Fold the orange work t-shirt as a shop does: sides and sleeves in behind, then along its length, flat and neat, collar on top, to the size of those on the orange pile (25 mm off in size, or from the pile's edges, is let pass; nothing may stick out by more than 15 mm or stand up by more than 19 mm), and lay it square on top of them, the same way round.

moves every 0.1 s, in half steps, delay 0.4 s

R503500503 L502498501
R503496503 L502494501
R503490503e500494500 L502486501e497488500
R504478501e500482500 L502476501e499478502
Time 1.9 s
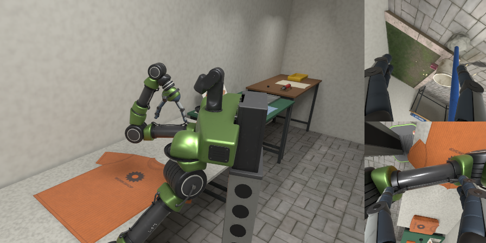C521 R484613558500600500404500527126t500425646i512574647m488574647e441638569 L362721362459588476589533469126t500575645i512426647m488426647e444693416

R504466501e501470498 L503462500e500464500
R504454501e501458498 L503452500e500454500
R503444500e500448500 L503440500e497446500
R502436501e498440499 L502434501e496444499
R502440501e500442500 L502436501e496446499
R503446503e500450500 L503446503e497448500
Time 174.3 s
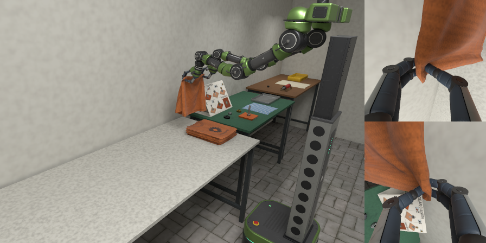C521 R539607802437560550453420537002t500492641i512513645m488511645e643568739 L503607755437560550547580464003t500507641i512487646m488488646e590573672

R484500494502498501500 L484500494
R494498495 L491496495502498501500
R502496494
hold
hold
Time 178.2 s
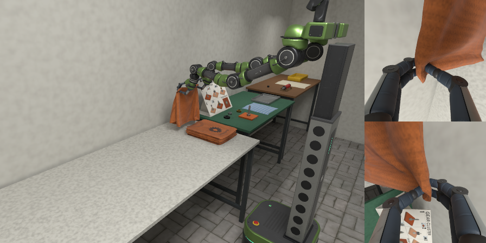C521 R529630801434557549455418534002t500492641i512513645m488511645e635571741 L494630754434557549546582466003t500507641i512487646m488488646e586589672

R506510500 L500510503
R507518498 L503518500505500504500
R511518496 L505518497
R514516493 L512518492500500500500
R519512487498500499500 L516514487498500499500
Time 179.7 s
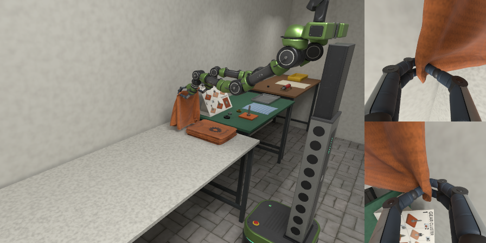C521 R532636799431549553461413529002t500493641i512513646m488511645e642589737 L496636752431549552539587470003t500507640i512487646m488488646e591598668

R522498484498500496500 L520498483497500497500
R520498486 L520496483
R522498484 L519498484
R520498486498500499500 L520498486500500497500
R519496484498500499500 L519498487
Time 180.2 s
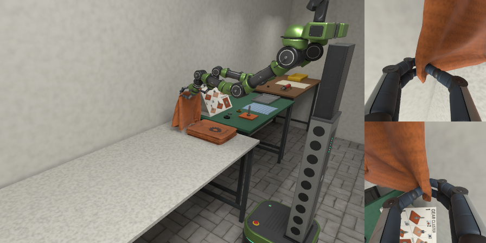C521 R536636796431551551459414531002t500493641i512513646m488511645e646595735 L500636749432552551542585469003t500507640i512487646m488488646e593602666

R517498486 L519496487500500497500
R517498486498500499500 L517498486498498499500
hold
hold
L504498498500500500500
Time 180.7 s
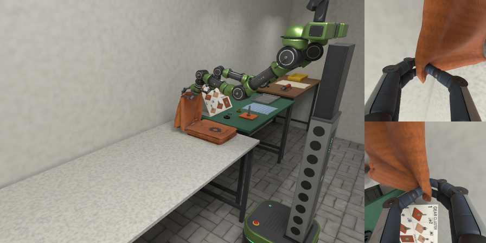C521 R540636793432553551457415532002t500492641i512513646m488511645e648599733 L504636746433554551543584468003t500507640i512487646m488488646e596605664

hold
hold
hold
hold
hold
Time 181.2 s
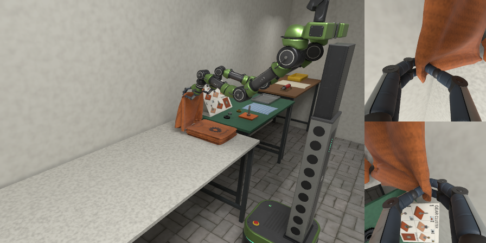C521 R541636792433554550457416533002t500492641i512513646m488511645e650601732 L506636745433554550544584467003t500507640i512487646m488488646e597607663

hold
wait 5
R510498495 L509498492
R513498491500500497500 L515498489501502498500
R520498486 L522498484
R524496481 L524496481498500499500
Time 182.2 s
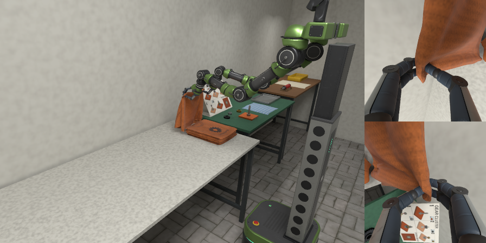C521 R541636792433554550457416533002t500492641i512513646m488511645e650601732 L506636745433555550544584467003t500507640i512487646m488488646e597607663

R528498480 L528496480
R530500478498500499500 L532498478
R532498478 L532498478
R534500476 L534500476500500497500
R534498476498500499500 L532498475
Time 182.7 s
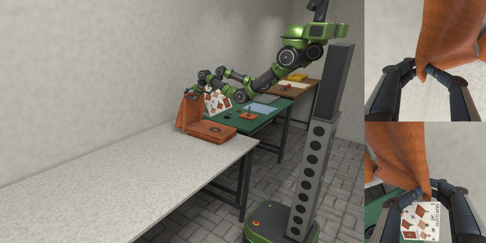C521 R544636790433555550456417533002t500492641i512513646m488511645e651604731 L509636742434555550544583467003t500507640i512487646m488488646e599610661

R534500476 L532498475
R532498478 L532498475
R531498476498500499500 L531500476498498499500
R530498478 L530498478
R528498480 L528498480
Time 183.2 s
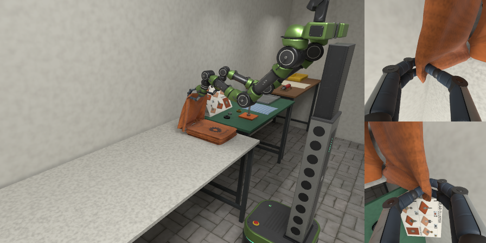C521 R551636785434556550455417534002t500492641i512513646m488511645e656610728 L515637738434556550545583466003t500507641i512487646m488488646e603614658

R526500483 L524498481498500499500
R520498486 L522500484
R513500491
R508498494 L508498494
hold
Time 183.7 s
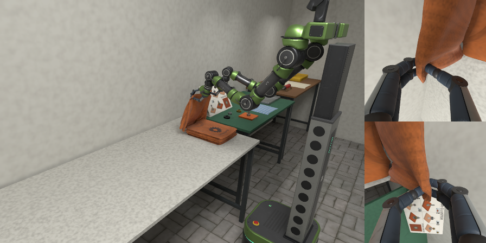C521 R556637781434557549454418534002t500492641i512513646m488511645e661614725 L521637733434557549546582466003t500507641i512487646m488488646e607619654

hold
hold
hold
hold
hold
hold
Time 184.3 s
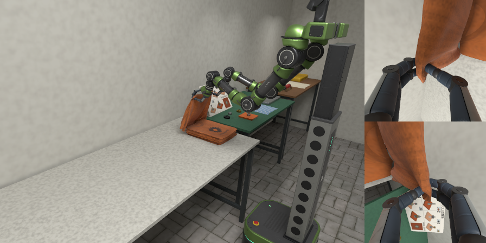C521 R558637779434557549454418534002t500492641i512513646m488511645e663616724 L523637732435558549546582465003t500507641i512487646m488488646e609620653

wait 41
R507506495500498497500 L508506497
R511514491498498496500 L514514493500498497500
R516522487 L518520489
R517524486497500497500 L519522487498500496500
R520526486497500497500 L519524487
R520526486497500497500 L520526486497500497500
R522528487498500496500 L522528484497500497500
R523530486498500496500 L522530484498500496500
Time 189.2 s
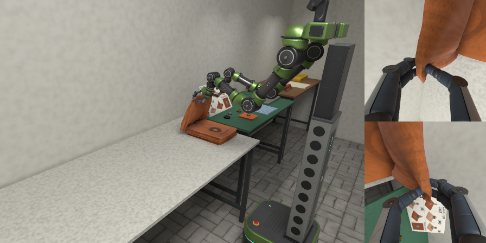C521 R560639778435559548453419535002t500492641i512513646m488511645e664617724 L525639731435559548547581465003t500507641i512487646m488488646e610621652

R524532484497500495500 L524530484498500496500
R524530481 L524532484497500495500
R526532483497500495500 L526532483
R527534481497500495500 L526534483497498495500
R527532481497500495500 L528534480497498495500
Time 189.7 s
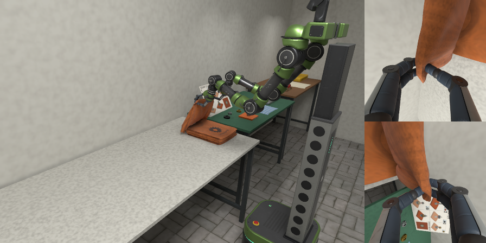C521 R564646775437561547451421536002t500492641i512513646m488511645e667620722 L528646728437561548549579464003t500507641i512487646m488488646e613623649

R528534480495500496500 L528534480497500495500
R530534481495500496500 L528534480495500493500
R531536479495500493500 L530536481495500493500
R531536479495500493500 L531534479495500493500
R530536478495500493500 L532536478495500493500
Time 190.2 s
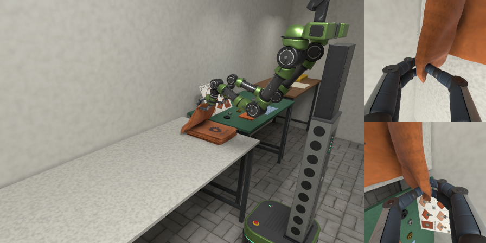C521 R569653771439565546448424538002t500492641i512513646m488511645e671623720 L534653724439564546552577462003t500507641i512487646m488488646e617626646

R532536478495500493500 L531536476
R531536476 L531538476497500495500
R531536476497500495500 L531538476497500495500
R531536476495500496500 L531536476495500493500
R532536478494500495500 L531536476494500495500
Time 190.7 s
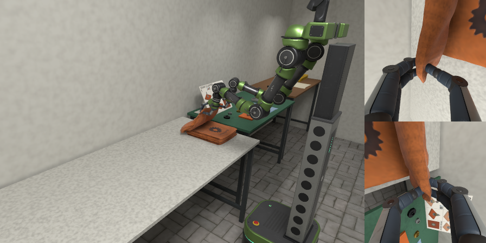C521 R575661767442569544445427541002t500492641i512513646m488511645e676625717 L540661720442568544555573459003t500507641i512487646m488488646e621628642

R532538478495500493500 L531536476494500495500
R532536478495500493500 L532536478495500493500
R532536475495500493500 L531536476497500495500
R532536475 L531536476497498495500
R531534476497500495500 L531536476497498495500
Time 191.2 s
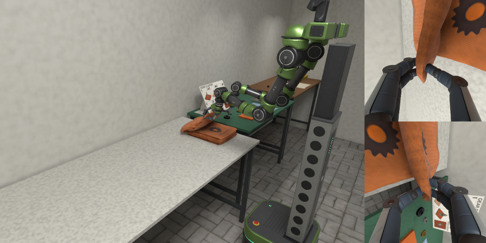C521 R581669762444572541442431543002t500492641i512513646m488511645e681628715 L546669715445572542558569457003t500508641i512487646m488488645e625631638

R531536476497500495500 L531534476495500493500
R530534478495500493500 L531534476495500493500
R531536479 L530534478497500495500
R530534481494500495500 L528536480497500495500
R528534480495500496500 L528536480497500495500
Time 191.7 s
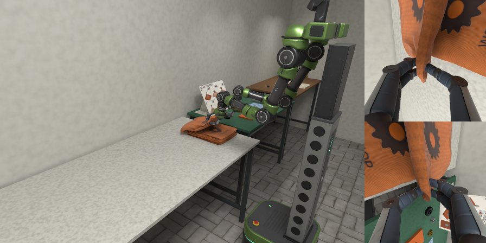C521 R588677758448575540439434545002t500492641i512513646m488511645e687630712 L552677710447575539561566455003t500508641i512487646m488488645e629632633

R528534480495498493500 L527534481497500495500
R527536481497498495500 L527534481497500495500
R526534483497500495500 L526534483497500495500
R526530483 L526530483495500496500
R525526480497500497500 L527526481
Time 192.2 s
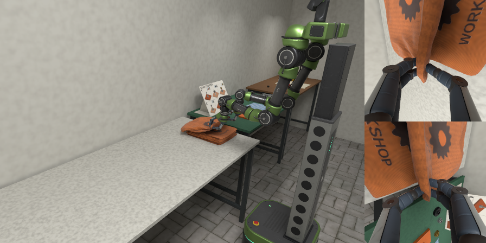C521 R593685753451579537437438547002t500492641i512513646m488511645e691632711 L558685706450578537563562453003t500508641i512487646m488488645e633634630

R527522478497500497500 L527522481497500497500
R527518478 L528518480t500477486
R528516480498500496500 L525516480
R527514481 L527514478500500497500
R527512481 L525512480
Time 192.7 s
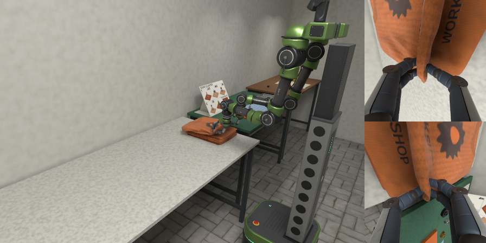C521 R599692749453581535435441548002t500492641i512513646m488511645e695633708 L564692702453581535565559451003t500508641i512487646m488488645e636634626

R526510483 L524510481
R519506487 L517506486498500499500
Rt500524486
R507504495
hold
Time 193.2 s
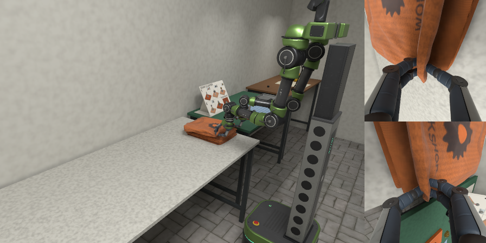C521 R604695746454582535434443549003t500492641i512513646m488511645e699634707 L568695698454582535565558451003t500508641i512487646m488488645e639635623

hold
hold
hold
hold
hold
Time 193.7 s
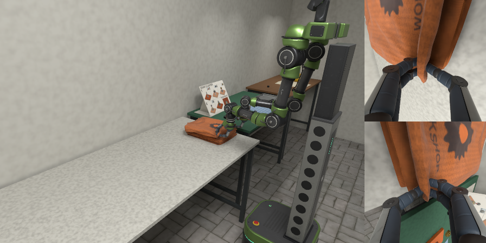C521 R605695744454582535434443549003t500492642i512513646m488511645e701634706 L570696697454582535565558451003t500508641i512487646m488488645e641635621

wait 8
R501498498500500500500
hold
hold
hold
hold
Rt500521488i500479490m500480490 Lt500480488i500522489m500520490
Rt500508496i500490496m500492496 Lt500493497i500510495m500508496
Rt500492502i500504500m500506500 Lt500509503i500496500m500495501
Rt500486504i500509501m500511501 Lt500514504i500491501m500490501
Rt500485504i500510501m500512502 L501500498t500515504i500490501m500489501
Rt500488502i500508501 Lt500514503
Rt500490502i500503501m500503501 Lt500512502i500497500m500497500
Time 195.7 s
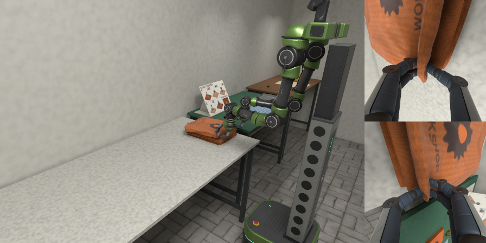C521 R605695744454582535435442549003t500491642i512513646m488511645e701634706 L570696697454582535566557451004t500509642i512487646m488488645e641635621

Lt500510502m500501500
Rt500495501i500499500 L503500500i500501500m500501500
R500502497497498500500 L504500501
R498502496496496502500 L505500504501502498500
R497502492495496503500 L506498505504504498500
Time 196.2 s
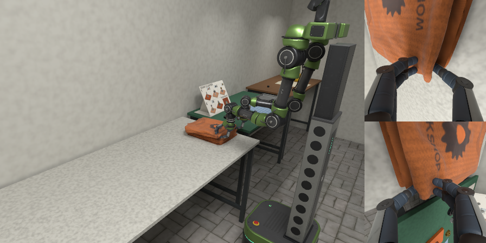C521 R605695744454582535434443549030t500476645i512523647m488523647e701634706 L570696697454582535566557451029t500523645i512477647m488477646e640635621

R495500490495496503500t500497501 L506498505505504497500
R494500489493496505500 L508498507507504495500t500504501
R491500487493494505500 L508500509508506494500
R489500485492492506500t500498501 L509500511508508494500t500503501
R489500482491492508500 L509500511511508494500t500502500
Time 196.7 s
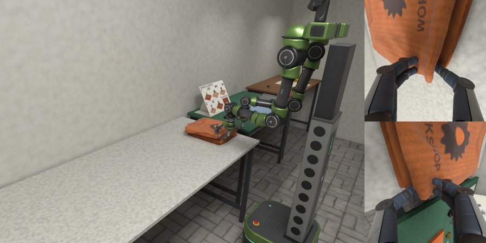C521 R605695744453582532434443549030t500475645i512522647m488523647e701634706 L570695698455582535566557451030t500525646i512478647m488478646e640635621

R489500482489492509500 L511500512511508494500
R487500481489492509500t500498501 L509500513512510492500t500501500
R486500480489490509500t500498501 L511500515512510492500t500501501
R484502478489490509500 L511500515512510492500
R484502478489490509500 L511500515512510492500t500500501
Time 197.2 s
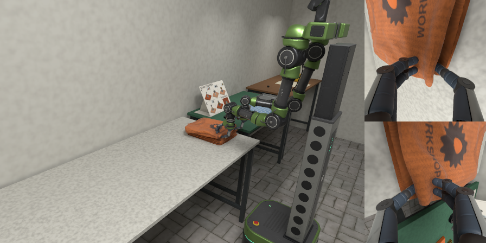C521 R603695741449582526434443549030t500476646i512522647m488523647e701634706 L572695699460582541566557451031t500526646i512478647m488478646e641635621

R486502480489490509500t500498500m500499499 L509500513511510494500
R487500481489492506500 L509500511509508492500
R489500482491492508500 L509500511508508494500t500501500
R491500487492494506500 L508502509508506494500t500501500
R494502489
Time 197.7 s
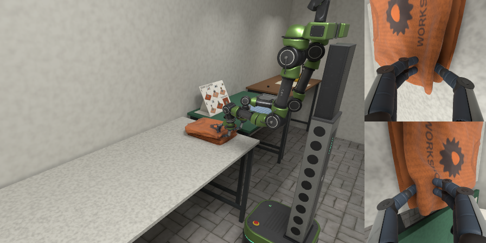C521 R600695737443580516434443549028t500477646i512522647m488523647e701634706 L574695702468580550566557451029t500524646i512478647m488478646e640635621

R497502495496498502500 L503500503
hold
hold
Lt500502500
Rt500496501
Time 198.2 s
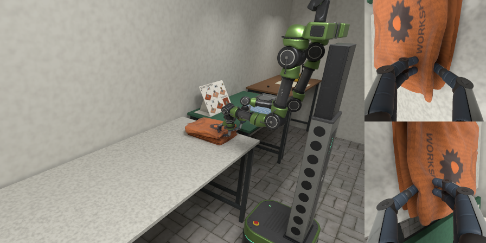C521 R597695733439578509434443549027t500477645i512522647m488521646e701634707 L576695705474578557566557451027t500522646i512478647m488478646e640635621

Lt500502500
hold
hold
L500502500
Lt500502501
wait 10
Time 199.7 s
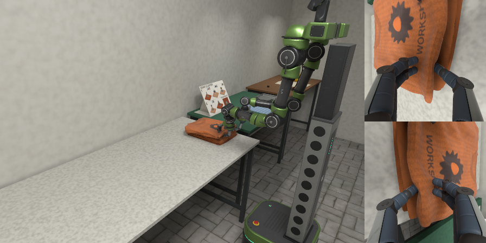C521 R597695733438578507434443549028t500477645i512522647m488521646e700634707 L576695705475578557566557451028t500523645i512478647m488478646e640635621

Rt500496502
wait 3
Rt500500501i500499500 Lt500501500i500501500
Rt500506498i500496499m500497499 Lt500499500
Rt500516494i500488496m500489497 Lt500490497i500507498m500507498
Rt500524489i500482493m500483494 Lt500480492i500515495m500515495
Rt500517493i500487496m500487496 Lt500472486i500523491m500523491
Rt500504499i500496500m500495499 Lt500483492i500515495m500514495
Rt500497502i500502502m500500501 Lt500496499i500505499m500507499
Rt500502500i500498500m500496500 Lt500488495i500511496m500513496
Rt500506498i500495499m500494499 Lt500484492i500514494m500516494
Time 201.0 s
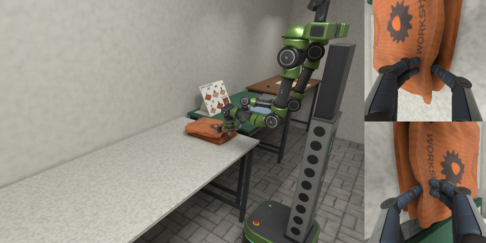C521 R597695733438579507434444549005t500491641i512512643m488513644e700634707 L576696705475578557566557451012t500513643i512485645m488484644e640635621

Rt500509497i500493498m500492498 Lt500482490i500516493m500519492
Ri500493498 Lt500480488i500518492m500520491
Rt500509496m500491497 Lm500521491
Ri500493497 Lt500480488i500518491
Rt500509496
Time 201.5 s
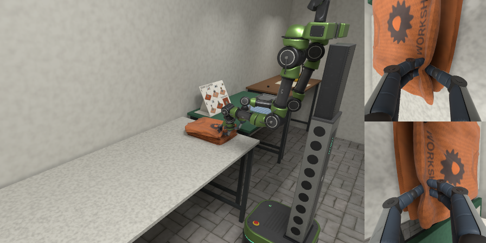C521 R597695733438578507434443549003t500491642i512511644m488513645e700634707 L576695705474578557566557451000t500505640i512492643m488489644e640635621

Lt500479488
Lm500521490
hold
Lt500479487i500519490m500522490
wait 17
R500496500503500505500 L503496500503502503500
R498494499506500508500 L503494500506502505500
R498490499509500513500 L501490498511502509500
R498486499511500515500 L500486500512500513500
R499482502513500519500m500491497 L499482502513500516500
R499480502513500519500 L497480503514500517500
R499480502514500517500i500492497 L497480503514500517500
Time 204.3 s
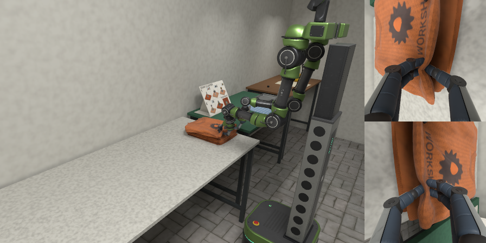C521 R597695733436576509436441548003t500492642i512510644m488513645e701634707 L576695705473577559564559452000t500505641i512493644m488489645e640635621

R499482502514500517500t500509496 L499482502514500517500
R499484502511500515500 L499484502511500515500
R499486502509500513500 L500486500508500512500
Ri500492497m500491496 L500490500506500508500
hold
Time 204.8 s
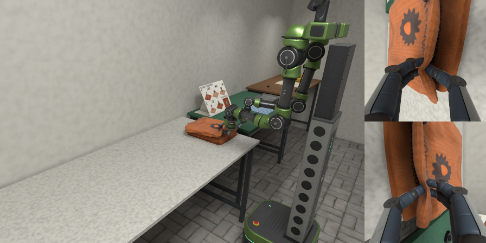C521 R596691734427567516444429542002t500492642i512510645m488512645e707635704 L575691706465567566557571458000t500505640i512493644m488490645e645635616

hold
hold
hold
hold
hold
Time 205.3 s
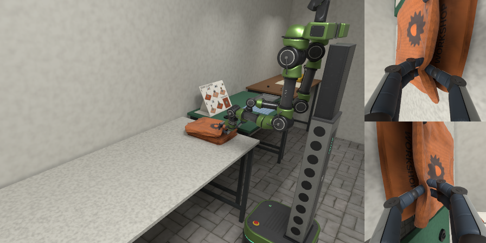C521 R595689734423561519449423538002t500492642i512511645m488512645e711635703 L574689706461561569552576461000t500505640i512493644m488490645e648635613

R500500500
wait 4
Lt500482489i500517492m500518491
Lt500495497i500505497m500507496
Lt500511504i500492502m500494501
Lt500517505i500487503m500489502
Lt500518505i500486502m500488502
Lt500511502i500491501m500492501
Lt500503500i500497500m500497500
hold
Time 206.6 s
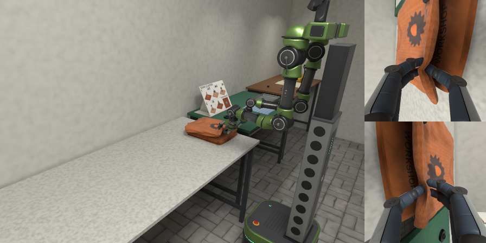C521 R595689734423561519449423538002t500492642i512511645m488512645e711635703 L574689706461561569552576461000t500507641i512491644m488489645e648635613

L500500500m500501500
L497502500t500499500
L494504500
L492506501
L490508502
L490508502
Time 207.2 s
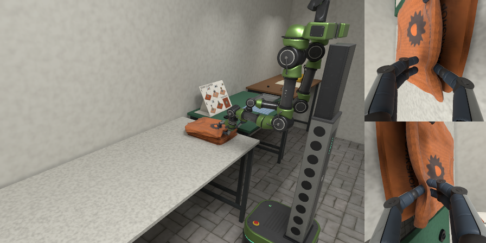C521 R595689734423561519449423538002t500492642i512511645m488512645e711635703 L574689706461561569552576461027t500523645i512479646m488479646e648635613

L493506502
hold
hold
hold
hold
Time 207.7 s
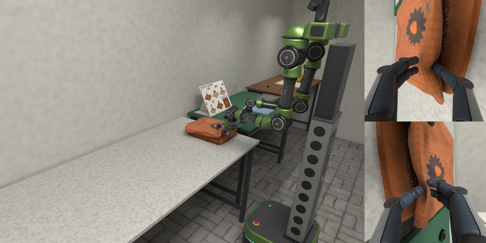C521 R595689734423561519449423538002t500492642i512511645m488512645e711635703 L572691707461561569552576461026t500522645i512479646m488479646e646635615

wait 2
R503496500 L503498500t500503500i500498500m500497500
R502494501 L504498498t500505500i500496500m500495500
R500490500 L505496497i500496500
R499488502502500501500 L505496497500498503500t500504500i500496500m500496500
R499486502 L507496495t500503500i500496500m500497500
R499486502 L507496495t500504500i500495500m500496500
R499484502502500501500 L507496495502500501500m500496500
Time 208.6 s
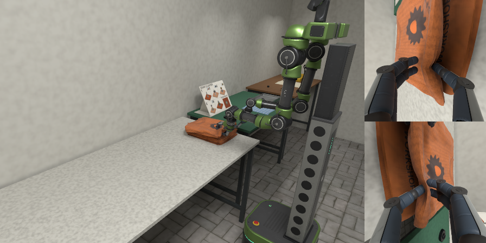C521 R595689734423561519449423538002t500492642i512511645m488512645e711635703 L572691707461561569552576461031t500525645i512477647m488477646e646635615

R497484503 L507496495t500504500i500496500m500496500
R497484503503500503500 L507496495502500504500t500503500i500497500m500496500
R497484503 L507494495t500504500i500496500m500496500
R499484502 Li500496500m500496500
R499486502500500503500 L504496495502500501500t500504500i500496500m500496500
